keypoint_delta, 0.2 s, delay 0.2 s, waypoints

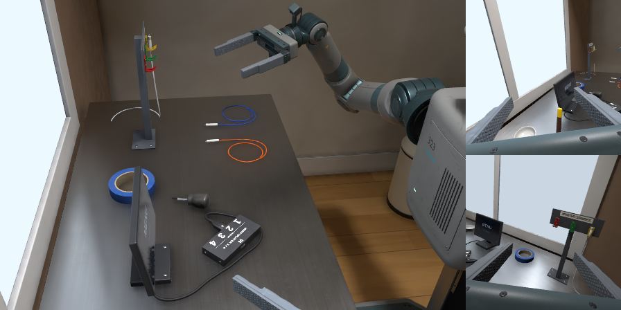R 6 516 1134, -85 16 -50, -51 -4 86, 128. L -28 514 359, -71 14 69, 70 -2 72, 128. Camera 759, 1 58 81, 100 -2 0

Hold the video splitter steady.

L502481512455511455537518527
